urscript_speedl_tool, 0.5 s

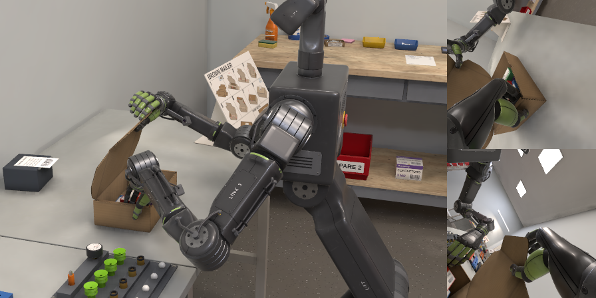R -235 612 1776, -47 35 -81, 26 -82 -50, 39, tips 18 20 125, 21 74 126, 4 74 125, -13 75 122, -28 77 109. L -220 801 1567, -38 92 9, -25 -1 -97, 4, tips 15 -36 124, 21 -55 125, 3 -55 125, -13 -54 122, -28 -54 109. Base. Camera 1704, 0 36 93, 100 -1 0

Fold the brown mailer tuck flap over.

speedl(in_tool([0.019, -0.001, 0.000, -0.02, -0.17, -0.35]), a=5) # right
rq_move(159) # right
set_thumb([-0.008, -0.001, -0.001]) # right
set_index([0.001, 0.000, -0.002]) # right
set_middle([0.000, 0.000, 0.000]) # right
set_ring([0.000, 0.000, 0.000]) # right
set_little([0.000, 0.000, 0.000]) # right
speedl(in_tool([0.000, 0.000, 0.000, 0.00, 0.00, 0.00]), a=5) # left
rq_move(255) # left
set_thumb([0.000, 0.000, 0.000]) # left
set_index([0.000, 0.000, 0.000]) # left
set_middle([0.000, 0.000, 0.000]) # left
set_ring([0.000, 0.000, 0.000]) # left
set_little([0.000, 0.000, 0.000]) # left
set_base([0.000, 0.000, 0.000])
